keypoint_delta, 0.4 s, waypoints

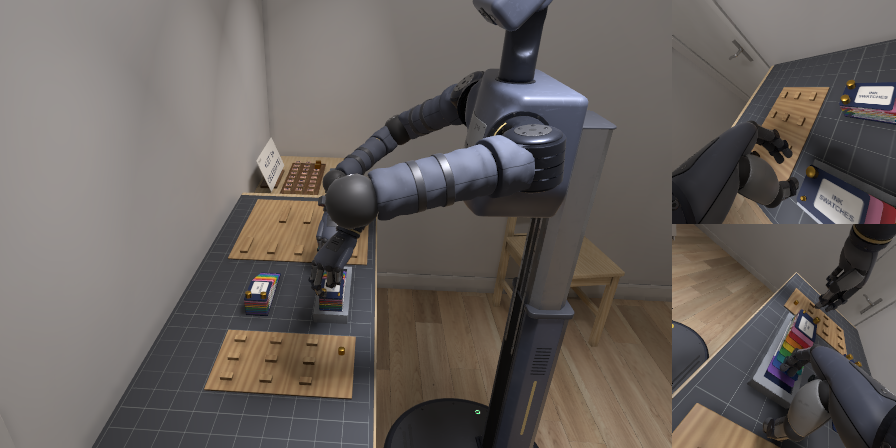R 5 749 1190, -1 100 -2, -8 -2 -100, 68, tips 15 5 124, 24 88 125, 6 89 125, -10 41 66, -22 39 59. L -18 686 973, 0 100 0, 65 0 76, 27, tips 15 -26 124, 24 -68 125, 6 -68 125, -10 -40 66, -21 -39 59. Base. Camera 802, 0 47 88, 100 0 0

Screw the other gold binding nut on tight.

R500505499502499508501502499t500500500i500500500m500504501r500500500l500501500 L505502476468500506534501494t499500500i500500500m500500500r500500500l500500500 B500500500
